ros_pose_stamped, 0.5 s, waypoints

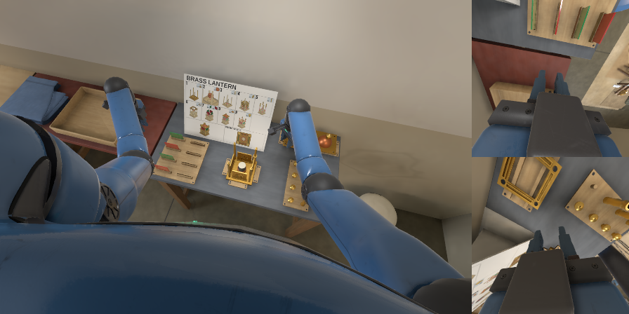R 615 -77 131, 3 -3 -100, -71 -70 0, 34. L 500 544 175, 0 0 -100, -100 0 0, 22. Base. Camera 92 17 940, 43 11 -89, 26 -97 0
right_pose: {position: {x: 0.6149, y: -0.0768, z: 0.1315}, orientation: {x: 0.922, y: -0.385, z: 0.022, w: 0.008}}
right_gripper: {position: 0.0339}
left_pose: {position: {x: 0.5004, y: 0.5436, z: 0.1751}, orientation: {x: -0.706, y: 0.708, z: 0.003, w: 0.000}}
left_gripper: {position: 0.0217}
base: {forward: 0.0000, left: 0.0000, turn_left: 0.000}

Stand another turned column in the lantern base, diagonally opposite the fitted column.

right_pose: {position: {x: 0.5548, y: -0.1670, z: 0.1299}, orientation: {x: 0.922, y: -0.385, z: 0.046, w: 0.019}}
left_pose: {position: {x: 0.4998, y: 0.5435, z: 0.1756}, orientation: {x: -0.706, y: 0.708, z: 0.003, w: 0.001}}
base: {forward: -0.0002, left: 0.0000, turn_left: 0.000}
